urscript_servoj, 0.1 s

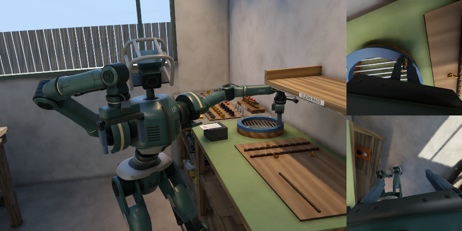R joints -14 133 38 94 -47 101 -152, 383 -323 315, 0 0 -100, 0 -100 0, 110. L joints 70 103 -70 60 -87 93 -13, 214 751 77, 0 1 -100, 49 -87 0, 15. Torso joints 319. Base. Camera 1108 -655 623, -78 56 -28, 60 80 -7
servoj([-0.2494, 2.3157, 0.6575, 1.6441, -0.8162, 1.7629, -2.6452]) # right
rq_move(0) # right
servoj([1.2289, 1.7975, -1.2162, 1.0505, -1.5180, 1.6195, -0.2208]) # left
rq_move(221) # left
set_torso([0.319])
set_base([0.000, 0.000, 0.0000])

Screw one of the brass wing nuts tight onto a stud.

servoj([-0.2507, 2.3145, 0.6566, 1.6452, -0.8174, 1.7611, -2.6452]) # right
servoj([1.2471, 1.7979, -1.2244, 1.0612, -1.5308, 1.6242, -0.7263]) # left
rq_move(255) # left
set_base([0.000, 0.000, 0.0001])
